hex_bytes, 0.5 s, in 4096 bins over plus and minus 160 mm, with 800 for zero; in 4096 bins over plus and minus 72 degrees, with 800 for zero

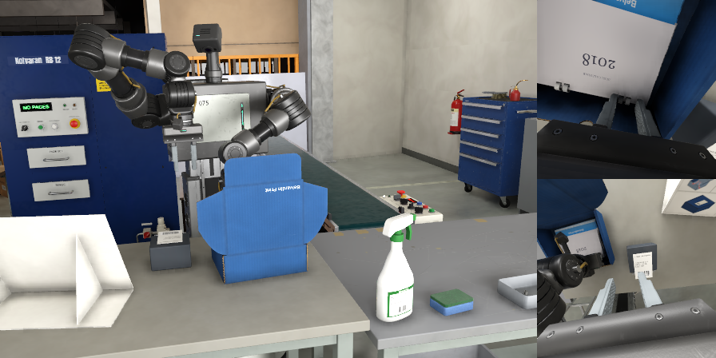R -253 275 1358, 0 100 0, -96 0 -28, 40. L -120 529 1395, -4 99 13, -96 0 -28, 32. Base. Camera 626, -1 23 97, 100 3 0

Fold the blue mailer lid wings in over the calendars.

800800800800800800A3673166629D7FD8CC800A36800800800
